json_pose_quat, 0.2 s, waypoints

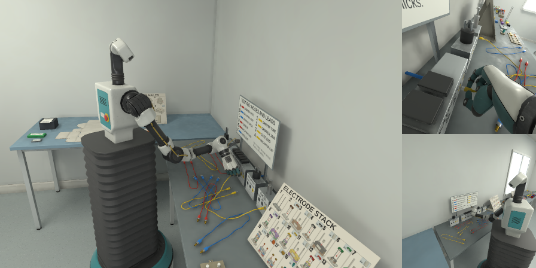R 487 -470 48, 35 -23 -91, -54 -84 0, 1, tips 17 35 106, 21 56 109, 6 46 62, -10 43 56, -22 42 51. Base. Camera -600 -1321 846, 63 69 -37, 75 -66 4
{"arm": {"position": [0.487, -0.470, 0.048], "rotation": [0.062, 0.937, -0.274, 0.206], "gripper": 0.001, "thumb": [0.017, 0.035, 0.106], "index": [0.021, 0.056, 0.109], "middle": [0.006, 0.046, 0.062], "ring": [-0.010, 0.043, 0.056], "little": [-0.022, 0.042, 0.051]}, "base": [0.000, 0.000, 0.000]}

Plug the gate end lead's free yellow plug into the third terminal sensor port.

{"arm": {"position": [0.495, -0.473, 0.051], "rotation": [0.067, 0.928, -0.303, 0.207], "gripper": 0.000, "thumb": [0.020, 0.051, 0.097], "index": [0.022, 0.039, 0.097], "middle": [0.007, 0.046, 0.062], "ring": [-0.010, 0.043, 0.055]}}
